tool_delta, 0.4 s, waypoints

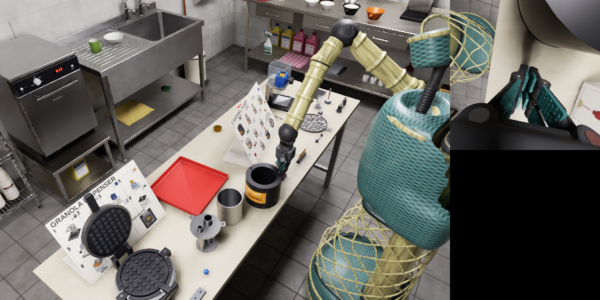R 274 1186 1212, 1 100 -1, -82 1 57, 3. Base. Camera 2077, -1 66 75, 100 1 0

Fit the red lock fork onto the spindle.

R494502463500500500497 B500500500
